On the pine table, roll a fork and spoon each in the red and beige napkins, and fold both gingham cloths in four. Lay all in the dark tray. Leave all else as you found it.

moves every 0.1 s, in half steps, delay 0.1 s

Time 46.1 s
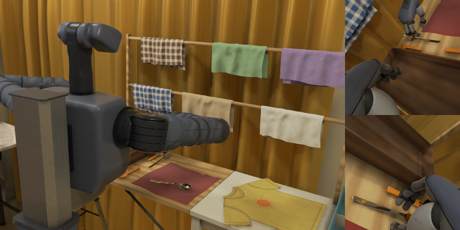C517 R493660624507599507430500571026t515527625i523567625m506567625r490540567l479539560e544599534 L421630624500600500407500464096t515512623i521394624m504394625r487393622l472396602e326575583

R495510518502478499500
R498510515502482499500
R500508513501486498500
R498504509502488499500
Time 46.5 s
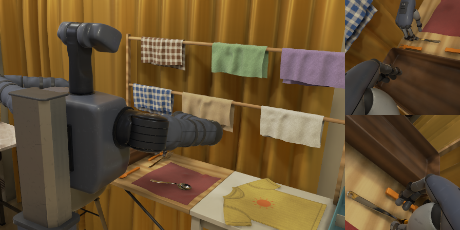C517 R492662628507599509420500559026t515527625i523567625m506567625r490540567l479539560e538603538 L421630624500600500407500464096t515512623i521394624m504394625r487393622l472396602e326575583

R498502507
R499502502500498500500
hold
hold
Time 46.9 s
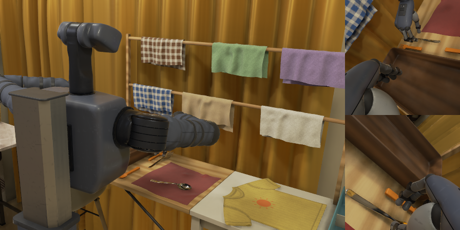C517 R492663629507599510417500556026t515527625i523567625m506567625r490540567l479539560e536604540 L421630624500600500407500464096t515512623i521394624m504394625r487393622l472396602e326575583

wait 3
R500504500
R502510499
R502512499
R500514500
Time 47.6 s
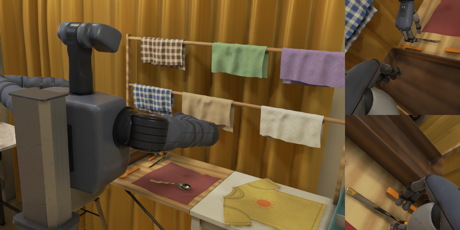C517 R492664629507599510417500556026t515527625i523567625m506567625r490540567l479539560e536605539 L421630624500600500407500464096t515512623i521394624m504394625r487393622l472396602e326575583

R499518498
R501518498
R501518498
R499516498
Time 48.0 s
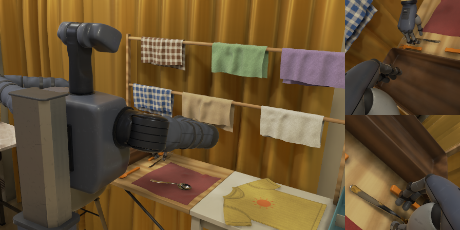C517 R492668629507599510417500556026t515527625i523567625m506567625r490540567l479539560e535607539 L421630624500600500407500464096t515512623i521394624m504394625r487393622l472396602e326575583

R500514500e498500501
R502510499
R502508499
hold
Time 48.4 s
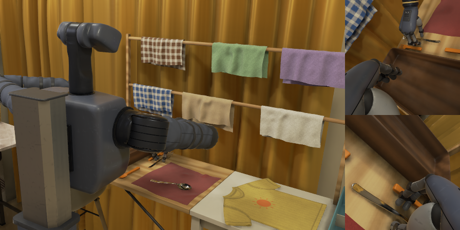C517 R492670629506599510417499556025t515527625i523567625m506567625r490540567l479539560e535607539 L420630624500600500407500464096t515512623i521394624m504394625r487393622l472396602e326575583

hold
R502502499
R504498499t500505500i500497501m500496500
Rt500506500i500496500m500495500
Rt500506500i500494500m500495500
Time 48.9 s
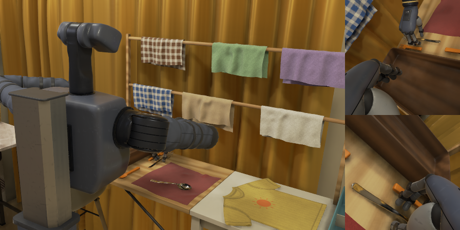C517 R492669629506599510417500556022t515528625i524566626m506565625r490540567l479539560e535607539 L420631624500600500407500464096t515512623i521394624m504394625r487393622l472396602e326575583

R500500500t500505500i500493500m500495500
Rt500505500m500495500
Rt500505500i500494500m500495500
Rt500505500i500493500m500495500
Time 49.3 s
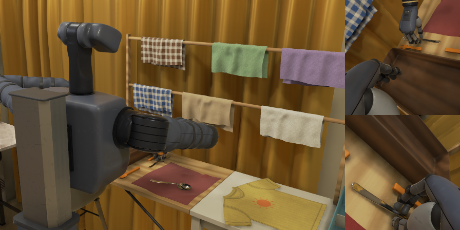C517 R492669629507599510417500556009t515535625i524559626m506559625r490540567l479539560e535607539 L420630624500600500407500464096t515512623i521394624m504394625r487393622l472396602e326575583

Rt500505500i500493500m500495500
Rt500501500i500498499m500495500
Rt500505498i499496498m500499499r500500499l500500499
Rt501510496i499495497m500498497r500500497l500500498
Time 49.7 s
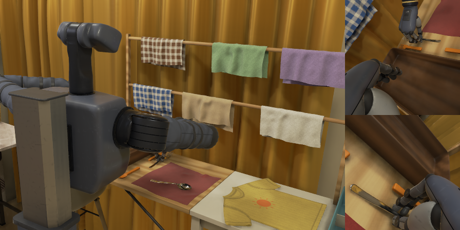C517 R492669629507599510417500556004t515536626i524555626m506555626r490540567l479539560e535607539 L420630624500600500407500464096t515512623i521394624m504394625r487393622l472396602e326575583

Rt501512496m500498498l501500497
Ri499494498m500496498r500500497
Rr500500497l501501497
Rr500500497
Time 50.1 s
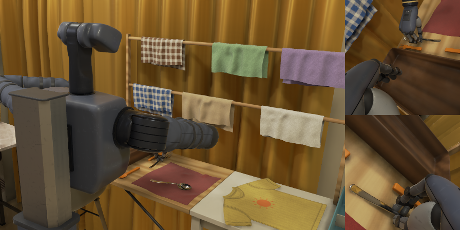C517 R492669629507599510417500556003t515538624i524555626m507556625r490540563l479539557e535607539 L421630624500600500407500464096t515512623i521394624m504394625r487393622l472396602e326575583

hold
Rr500500497l500500498
hold
hold
R500496500r500501498l500501498
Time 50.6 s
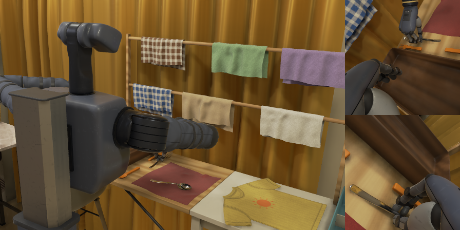C517 R492669629507599510417500556003t515537624i524555626m507556625r490540559l479540554e535607539 L421630624500600500407500464096t515512623i521394624m504394625r487393622l472396602e326575583

R500492500
R499486498
R499482496t502510497r499501498l500501499
R501478496
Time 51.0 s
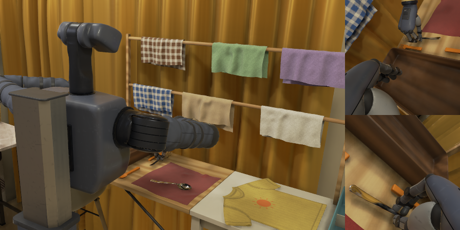C517 R492667629507599510417500556001t515539624i524554626m507555625r490541558l479541552e536606539 L421630624500600500407500464096t515512623i521394624m504394625r487393622l472396602e326575583

R499476496t500505499r499501499
R499476498t500504499r500502499
R499476496
R499478496t501505498i499496499
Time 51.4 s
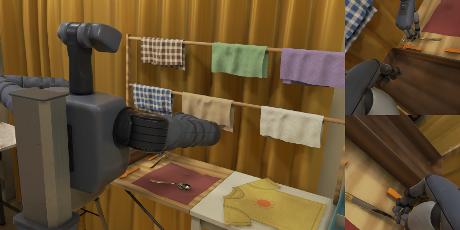C517 R492662628507599510417500556000t515543623i524552625m506553624r490542556l478542551e537604539 L421630624500600500407500464096t515512623i521394624m504394625r487393622l472396602e326575583

R499480498
R499486498
R499490498t501500500i499498499m500500501r500500501
Rt501500500r500499502l501499502
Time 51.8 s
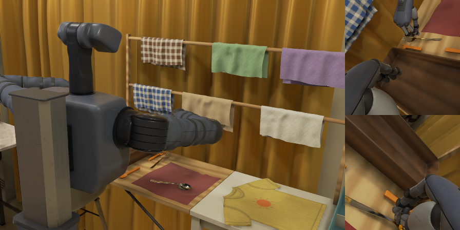C517 R492658627507599510417500556000t515543623i524551625m506553624r490543556l478542551e538602538 L421630624500600500407500464096t515512623i521394624m504394625r487393622l472396602e326575583

Rt500501500r500499503
Rt500501500r500499503l501499502
Rl500499502
R500500500i500499500
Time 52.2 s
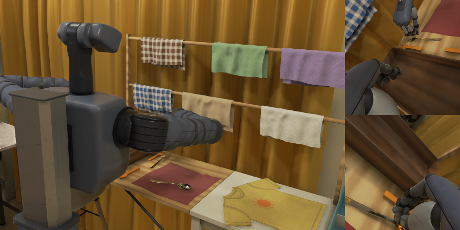C517 R492658627507599510417500556000t515542624i523551625m506553625r490542559l479540554e539601538 L421630624500600500407500464096t515512623i521394624m504394625r487393622l472396602e326575583

Rt500496501i501507502m499497497
Rt500481503i501522504m498489484r500499501
Rt498461502i497540502m499487468r500500502l501500502
Rt500455499i495540499m499493458r500500502l500500503
Rt501465497i492532495m501500469r500500502l500500503
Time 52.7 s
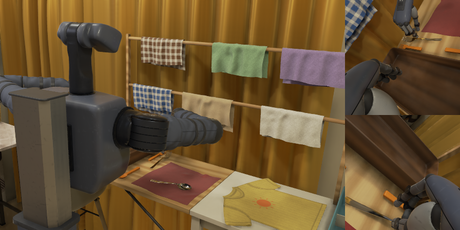C517 R492658627507599510417500556017t515525627i524572629m505542608r490541561l479540555e539601538 L421630624500600500407500464096t515512623i521394624m504394625r487393622l472396602e326575583

Ri494518495r500500502
Rt501491498i496509497m501501496r500500502l500500502
Rt500495499m501501496r500500502
Rr500500502
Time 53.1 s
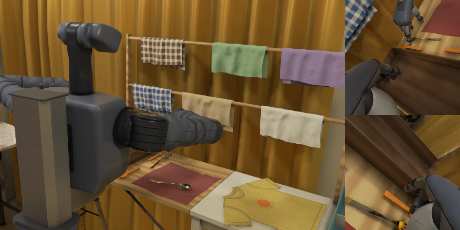C517 R492658627507599510417500556068t515491624i516605624m506542578r490541563l478540558e539602538 L421630624500600500407500464096t515512623i521394624m504394625r487393622l472396602e326575583

Rt499512501i499485502r500499502l501499501
Rt500516500i500482498
R501502502t500513500i500484496
R501504502498500501500t500508496i500488486
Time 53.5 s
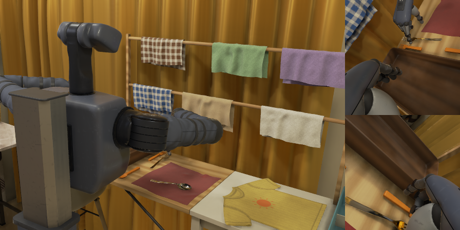C517 R492658627507599510417500556055t515498625i515593625m506543574r490541566l479539560e539602538 L421630624500600500407500464096t515512623i521394624m504394625r487393622l472396602e326575583

R500506500t501510490i501489485
R502506501499500502500t501512484i501489488
R502508501497500503500t501510486i502490495
R501508502t500510491i501491499
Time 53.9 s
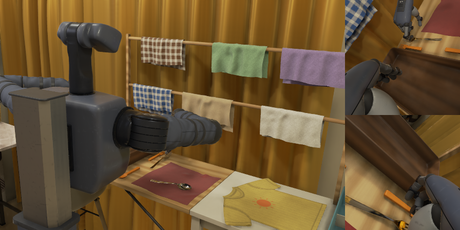C517 R492659628506599509417500556033t516512615i516577609m506543574r490540566l479539560e538602539 L420630624500600500407500464096t515512623i521394624m504394625r487393622l472396602e326575583

R501510502496500501500t500510497i501490500
R501510504495500504500t501512499i500495500
R501510504t501508500i500498500
R501510502497500503500t500498499i500498499m500500499l500500499
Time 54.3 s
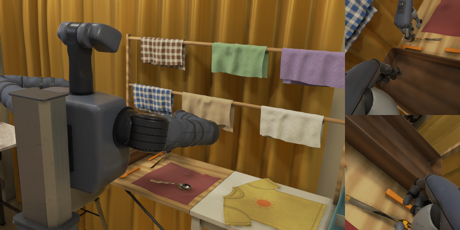C517 R492661628504600505417500556015t517524607i517566608m506543574r490540566l479539560e536604540 L421630624500600500407500464096t515512623i521394624m504394625r487393622l472396602e326575583

R501508502497500503500t500497500i500498500m500501500l500501500
R501508504496500501500t501500500l500501500
R501508504496498501500t500503500m500500501l500500501
R502508501497500503500t500504500
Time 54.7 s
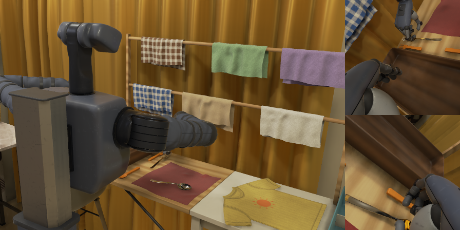C517 R492663629502600503417500556014t517525606i518564608m507544574r490540566l479540560e533605541 L421630624500600500407500464096t515512623i521394624m504394625r487393622l472396602e326575583

R502508501t499501499i500498499m499500500l500499500
R501506502498500501500t500503499i501496498m500500497r500500498l500500497
R501504502498500501500t500501500i500499500m500500499r499500500l500500499
R500502500498500501500t500503499i500498499m500500499r500500499l500500499
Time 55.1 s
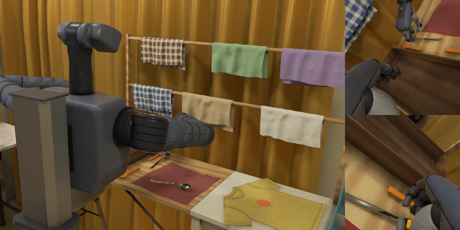C517 R493665629500600501417500556009t517529606i518563607m506543574r490540565l478539559e532606542 L421630624500600500407500464096t515512623i521394624m504394625r487393622l472396602e326575583

Rt500500501i499502501m500500502r500500501l501500501
R500500500r500500501
hold
hold
R500502500
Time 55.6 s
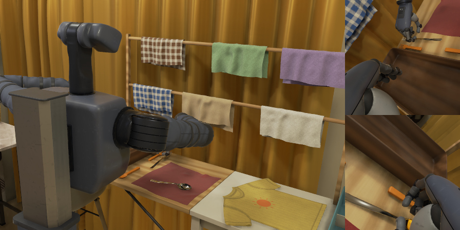C517 R493666629500600500417500556008t517530606i518564608m506543574r490540566l479539559e531606542 L421630624500600500407500464096t515512623i521394624m504394625r487393622l472396602e326575583

R502506499500498500500
R502514499500496500500
R499518498500494500500
R499520498500494500500
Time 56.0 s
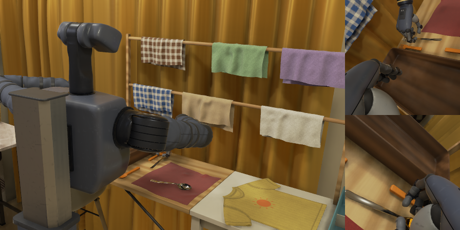C517 R493668629500600500416500554009t517530607i518564608m506543574r490540566l479539559e530607543 L421630624500600500407500464096t515512623i521394624m504394625r487393622l472396602e326575583

R502520499500494500500
R502520499
R501518498500496500500
R501514498500496500500
